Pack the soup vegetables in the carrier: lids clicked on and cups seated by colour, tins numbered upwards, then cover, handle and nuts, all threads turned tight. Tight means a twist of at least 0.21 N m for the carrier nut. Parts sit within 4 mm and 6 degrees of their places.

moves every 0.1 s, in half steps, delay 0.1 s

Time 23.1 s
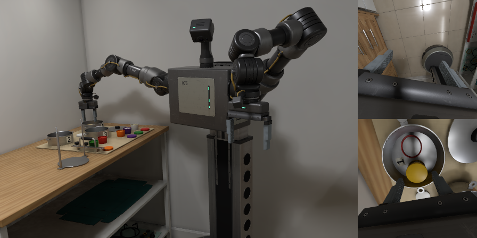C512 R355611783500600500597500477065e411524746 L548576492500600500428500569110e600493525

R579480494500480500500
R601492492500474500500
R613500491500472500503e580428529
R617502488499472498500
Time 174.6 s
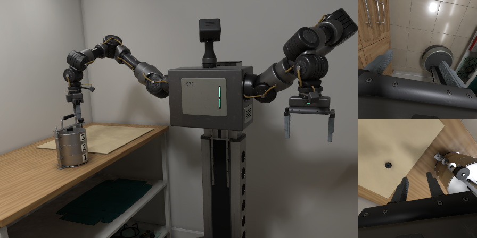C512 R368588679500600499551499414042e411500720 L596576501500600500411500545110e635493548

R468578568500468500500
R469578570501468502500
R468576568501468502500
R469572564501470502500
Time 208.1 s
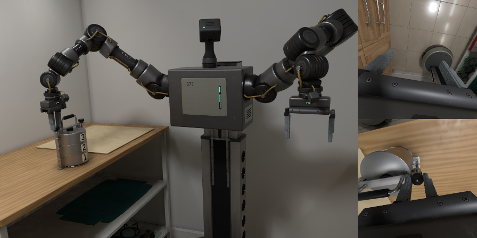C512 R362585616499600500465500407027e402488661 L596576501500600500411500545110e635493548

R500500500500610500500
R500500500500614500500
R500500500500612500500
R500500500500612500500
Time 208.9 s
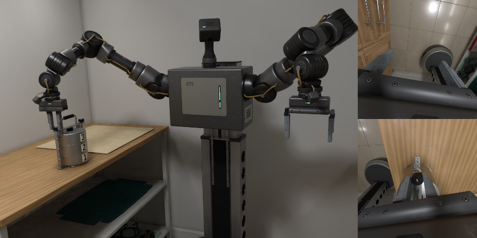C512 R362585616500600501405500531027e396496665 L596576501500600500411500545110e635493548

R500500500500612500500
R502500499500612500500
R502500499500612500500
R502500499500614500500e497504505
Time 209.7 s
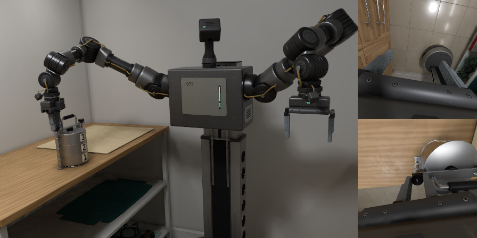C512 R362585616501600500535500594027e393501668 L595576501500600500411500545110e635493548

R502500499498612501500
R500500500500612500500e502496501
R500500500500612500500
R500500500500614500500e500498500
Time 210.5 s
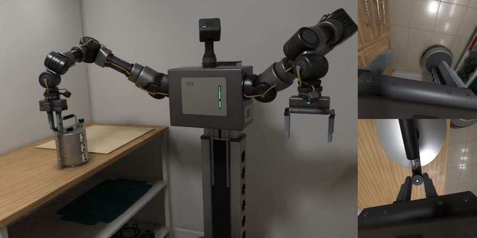C512 R362585616500600500592500460027e392501669 L596576501500600500411500545110e635493548

R500500500500568500500
R500500500500528500500
hold
hold
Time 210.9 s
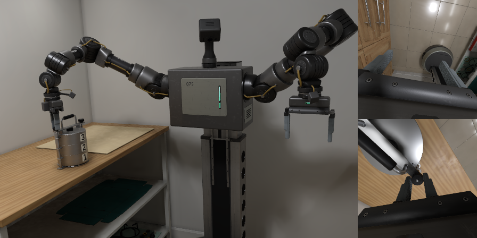C512 R362585616500600500562500421027e393501669 L596576501500600500411500545110e635493548

R500500500500502500510
R500500500500502500506
hold
hold
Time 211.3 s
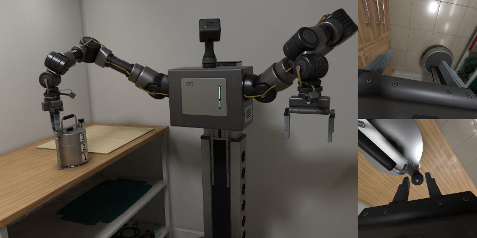C512 R362585616500600500561500421037e393501669 L596576501500600500411500545110e635493548

R500498500
R500486500
R501468502e516474498
R499444513500496500500e527456501
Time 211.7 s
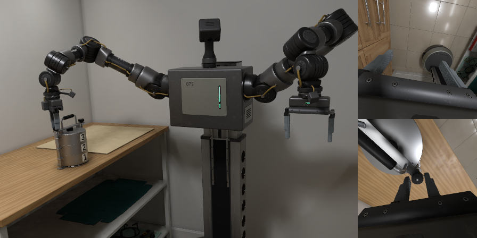C512 R362584616500600500561500421033e393501669 L595576501500600500411500545110e635493548

R499428527500490500500e532452510
R500432548502482499500e530458527
R503450565501476498503e531460541
R507474581501470498500e527472563
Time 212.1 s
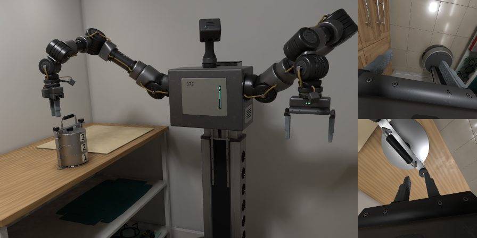C512 R362571623500600500568500426033e399492672 L596576501500600500411500545110e635493548

R517492589500466500500e521488579
R530500589500462500500e527490586
R539500585502462499500e536484582
R549502578502464499500e537488577
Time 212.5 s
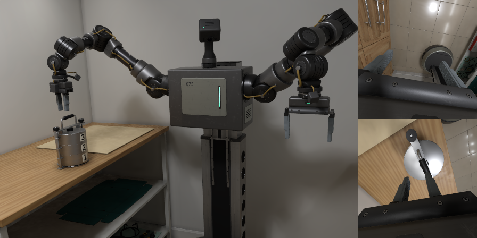C512 R366569641501600500584499446036e404488687 L595576501500600500411500545110e635493548

R553506567502468499500
R547526552502474499500
R536544536500482500500
R524548521500488500500
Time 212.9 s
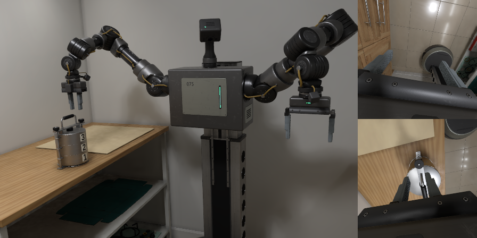C512 R377572653500600500594500465036e410488703 L596576501500600500411500545110e635493548

R513536509
R505518503502498499500
R502506501
hold
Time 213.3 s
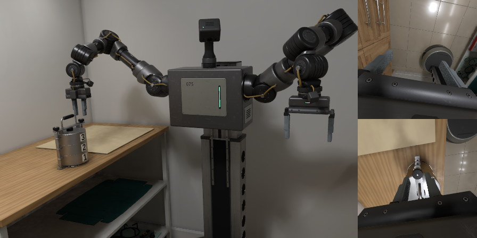C512 R379578655500600501595500469036e409493708 L595576501500600500411500545110e635493548

hold
hold
hold
R499504498500496500500
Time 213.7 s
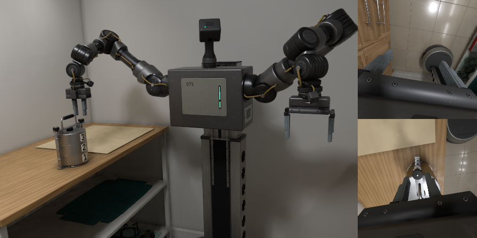C512 R379579656500600501595500469036e409493708 L596576501500600500411500545110e635493548

R499512498500490500500
R500522500500488500500
R498528501500492500500
R498526501500496500500
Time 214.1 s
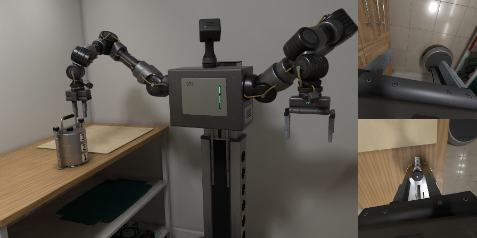C512 R379582655500600501597500475036e408494708 L596576501500600500411500545110e635493548

R500520500
hold
hold
hold
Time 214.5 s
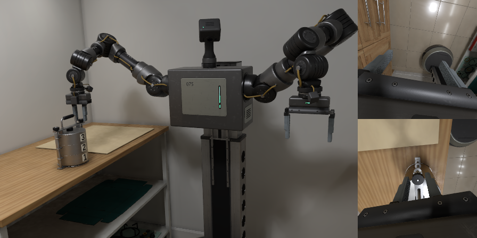C512 R379585655500600501597500476036e406496708 L596576501500600500411500545110e635493548

R500500500
R500500500500492500497
R500500500500458500500
R500500500500420500500
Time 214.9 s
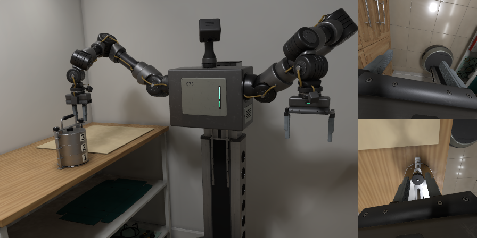C512 R379585655500600501598500481036e406496708 L596576501500600500411500545110e635493548

R500500500500398500500
R500500500500394500500
R500500500500394500500
R500500500500396500500e509484494
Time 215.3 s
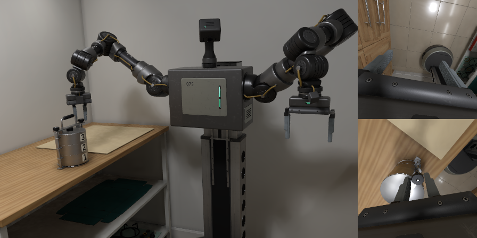C512 R379585655500600501587500549033e407495707 L596576501500600500411500545110e635493548

R500500500500394500500
R500498500500394500500
R500500500500394500500
R500500500500396500500
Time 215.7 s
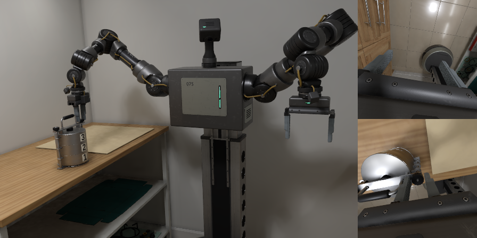C512 R379585655499600500529500596033e408492706 L596576501500600500411500545110e635493548

R500500500500394500500
R500498500500394500500
R500500500500394500500
R500500500500394500500
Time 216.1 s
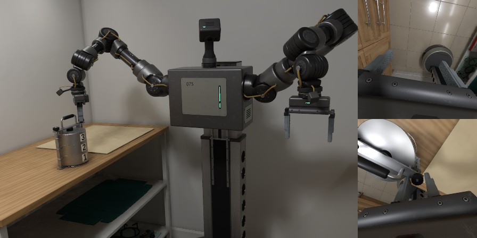C512 R379585655499600500456500590033e409490705 L596576501500600500411500545110e635493548

R501500502500394500500e508486492
R500500500500396500500
R500500500500396500500
R500500500500402500477
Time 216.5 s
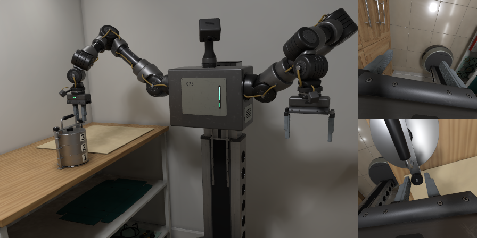C512 R379585655499600500406499534033e411488703 L596576501500600500411500545110e635493548

R500498500500440500500
R500500500499484498500
R500500500500540500500
R500500500500582500500
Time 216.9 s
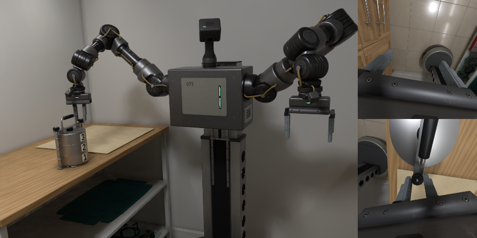C512 R379585655500600500400500503027e411487702 L596576501500600500411500545110e635493548

R500500500500604500500
R500500500500608500500
R500500500500606500500e497508505
R500500500500606500500
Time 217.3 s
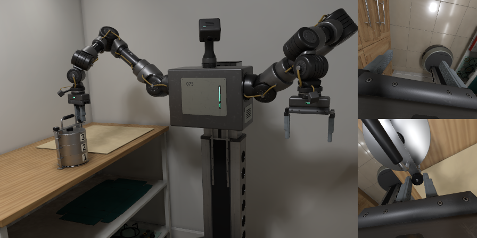C512 R379585655500600500427500569027e410489704 L596576501500600500411500545110e635493548

R500500500500608500500
R500500500500610500500
R500500500500608500500
R500500500500608500500
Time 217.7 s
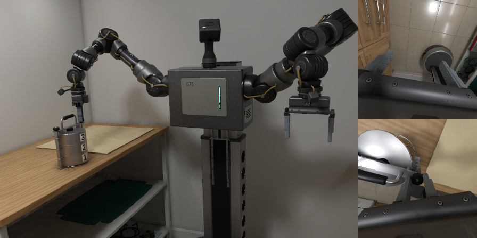C512 R379585655500600500496500600027e409491705 L596576501500600500411500545110e635493548

R500500500500606500500
R500500500500608500500e495506503
R500500500500608500500
R500500500500608500500
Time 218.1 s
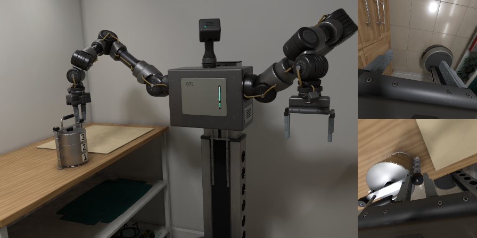C512 R379585656500600501566500575027e408493706 L596576501500600500411500545110e635493548

R499500498500608500500
R499500498500610500500
R499500498500608500500
R499500498500600500500
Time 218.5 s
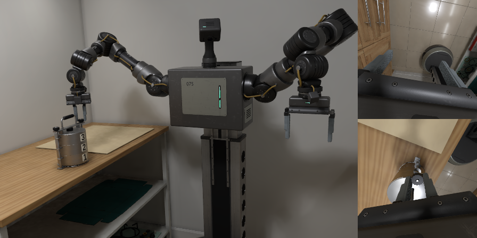C512 R379585656500600501600500508027e406495707 L596576501500600500411500545110e635493548

R499500498500566500500
R499500498500528500500
hold
hold
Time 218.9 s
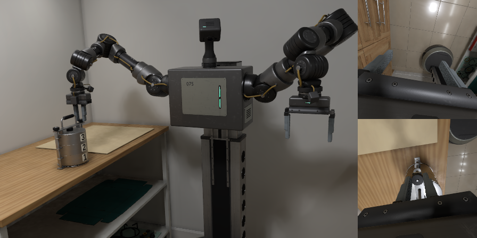C512 R379585656500600501595500470027e405497708 L596576501500600500411500545110e635493548

R499500498500522500500
R499500498500542500500
R499500498500552500500
R499500498500550500500
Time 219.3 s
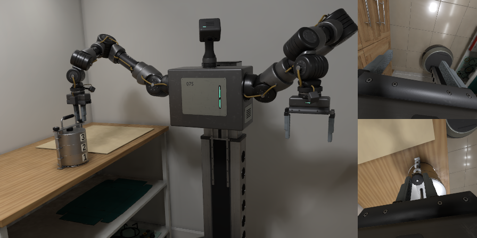C512 R379585656501600501588500453027e405498708 L596576501500600500411500545110e635493548

R499500498500532500500
hold
hold
R500500500500528500500e502498501
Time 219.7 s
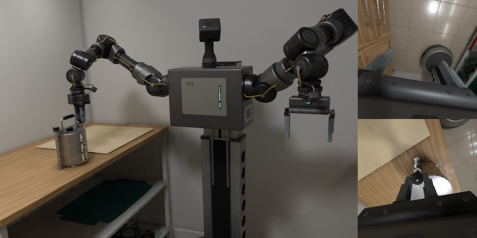C512 R379585655501600501578500438027e405498708 L596576501500600500411500545110e635493548

R500500500500554500500
R502500499500568500500
R502500499500564500500e502496501
R502500499500542500500
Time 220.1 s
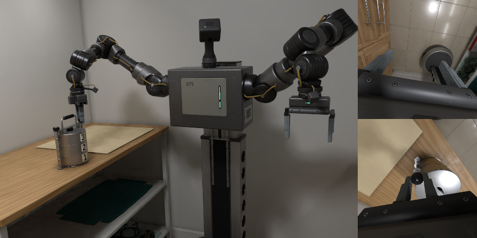C512 R379585655501600501552500415027e404499709 L596576501500600500411500545110e635493548

hold
hold
hold
R500500500500502500510
R500500500500502500506
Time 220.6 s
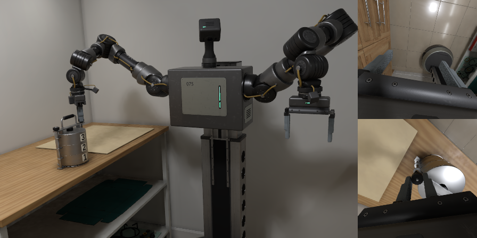C512 R379585655501600500542500409027e405498708 L596576501500600500411500545110e635493548

hold
hold
R501496502
R501484502
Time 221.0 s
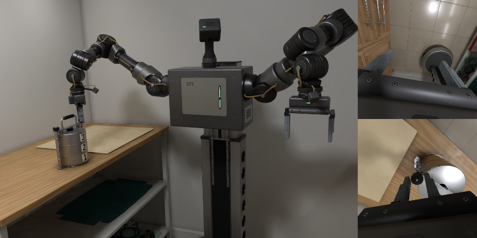C512 R379585655501600500541500409033e405498708 L596576501500600500411500545110e635493548

R504468499
R521452493500494500500
R544446486500488500500
R571448479498482501500
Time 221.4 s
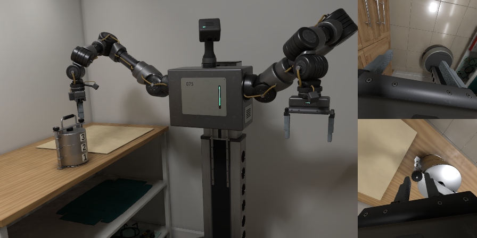C512 R380579655501600500542500409033e408494708 L595576501500600500411500545110e635493548

R590454474498478501527e539462506
R596458473500474500500
R589464475500476500500
R567474478499482498500
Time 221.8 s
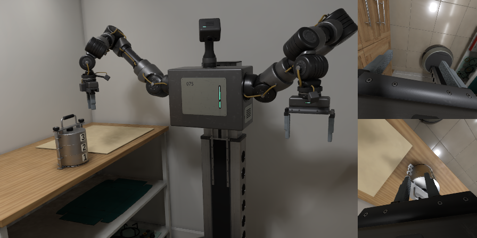C512 R397569650500600500556500417035e415486709 L596576501500600500411500545110e635493548

R542482487499488498500
R521492494
hold
hold
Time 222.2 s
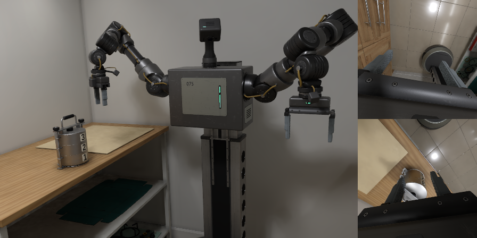C512 R407565647499600500563500423060e419483709 L596576501500600500411500545110e635493548

hold
hold
hold
hold
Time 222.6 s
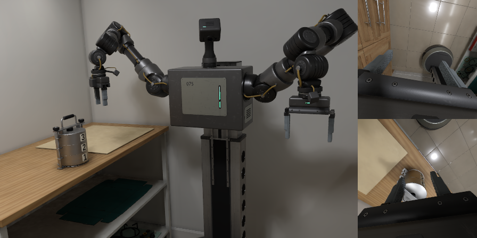C512 R407565647500600500563500423060e419483709 L596576501500600500411500545110e635493548

hold
hold
hold
hold
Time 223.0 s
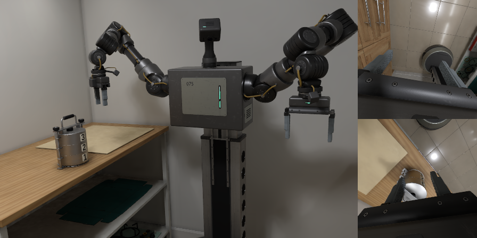C512 R407565647500600500563500423060e419483709 L596576501500600500411500545110e635493548

hold
hold
hold
hold
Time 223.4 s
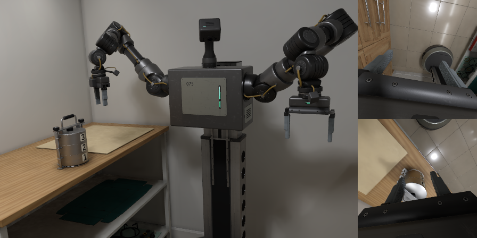C512 R407565647500600500563500423060e419483709 L596576501500600500411500545110e635493548

done
